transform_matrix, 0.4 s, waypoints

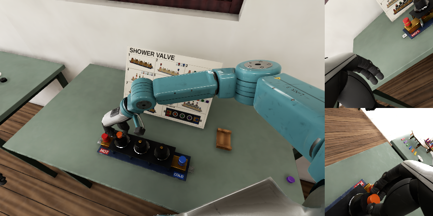R 434 31 131, -1 0 -100, 42 91 0, 14, tips 15 32 124, 24 61 125, 7 61 126. L 341 390 154, 0 0 -100, -90 44 0, 56, tips 15 -11 124, 24 -82 126, 6 -83 125. Base. Head -19 50. Camera 111 -24 621, 61 -20 -77, -32 -95 0
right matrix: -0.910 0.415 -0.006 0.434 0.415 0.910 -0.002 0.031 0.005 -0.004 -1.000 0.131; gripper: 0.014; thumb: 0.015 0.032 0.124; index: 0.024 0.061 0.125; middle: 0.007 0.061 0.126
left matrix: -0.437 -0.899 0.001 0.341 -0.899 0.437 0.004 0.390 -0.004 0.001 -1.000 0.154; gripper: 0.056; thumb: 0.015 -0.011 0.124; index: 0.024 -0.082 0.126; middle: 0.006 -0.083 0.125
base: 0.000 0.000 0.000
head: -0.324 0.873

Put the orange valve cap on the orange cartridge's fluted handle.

right matrix: -0.910 0.415 -0.007 0.435 0.415 0.910 -0.002 0.029 0.005 -0.005 -1.000 0.129; gripper: 0.000; thumb: 0.016 0.044 0.121; index: 0.023 0.054 0.123; middle: 0.006 0.055 0.124
left thumb: 0.016 -0.011 0.124
